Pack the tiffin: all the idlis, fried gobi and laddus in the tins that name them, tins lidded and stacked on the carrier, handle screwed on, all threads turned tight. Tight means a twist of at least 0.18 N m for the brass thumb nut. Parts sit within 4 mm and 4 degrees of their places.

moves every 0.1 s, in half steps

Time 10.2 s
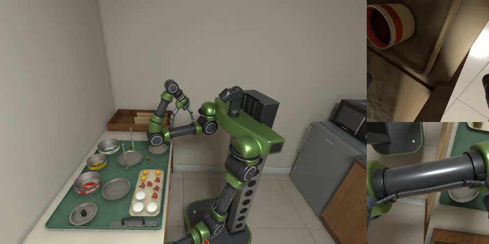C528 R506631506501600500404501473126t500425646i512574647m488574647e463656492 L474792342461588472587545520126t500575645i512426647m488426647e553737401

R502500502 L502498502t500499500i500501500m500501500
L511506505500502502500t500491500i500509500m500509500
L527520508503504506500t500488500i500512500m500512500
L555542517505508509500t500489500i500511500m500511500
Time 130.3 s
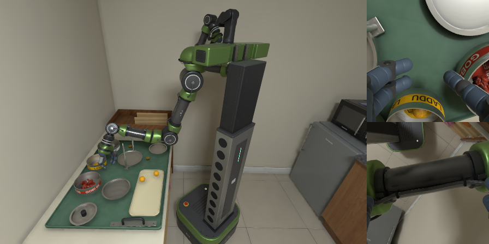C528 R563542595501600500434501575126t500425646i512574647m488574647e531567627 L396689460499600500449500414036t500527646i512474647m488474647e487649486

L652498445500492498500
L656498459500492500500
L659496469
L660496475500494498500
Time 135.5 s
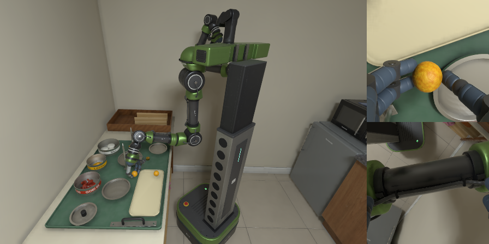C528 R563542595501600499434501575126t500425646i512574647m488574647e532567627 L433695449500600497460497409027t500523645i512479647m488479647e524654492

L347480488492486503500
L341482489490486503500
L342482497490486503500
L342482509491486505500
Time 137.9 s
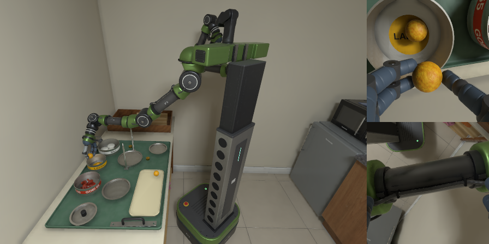C528 R562542595501600500434501575126t500425646i512574647m488574647e532567627 L356689480490598481484479403027t500523645i512479647m488479647e449625497

L512546500506510546500
L510558501505508536500
L506564501
L504560501
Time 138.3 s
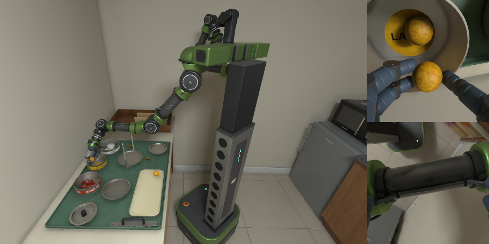C528 R563542595501600500434501575126t500425646i512574647m488574647e532567627 L357697480472595484484479404027t500523645i512479647m488479647e460635496

L502550500
L502532500
hold
hold
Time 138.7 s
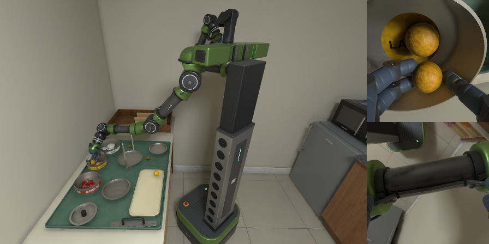C528 R562542595501600500434501575126t500425646i512574647m488574647e531567627 L356703480471594484484479404027t500523645i512479647m488479647e460634496

hold
hold
hold
hold
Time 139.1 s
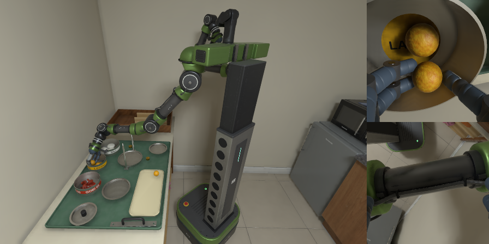C528 R563542595501600500434501575126t500425646i512574647m488574647e532567627 L357703480471594484484479404027t500523645i512479647m488479647e460634496

hold
L504496501
hold
hold
hold
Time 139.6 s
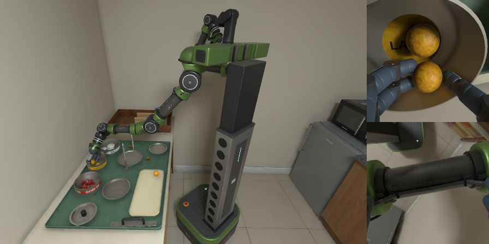C528 R563542595501600500434501575126t500425646i512574647m488574647e532567627 L357703480471594484484479404027t500523645i512479647m488479647e460634496

hold
L502496500t500499500i500501500
Lt500501500i500501500m500501500
Lt500502500i500498500m500498500
L504492499t500503500i500497500m500497500
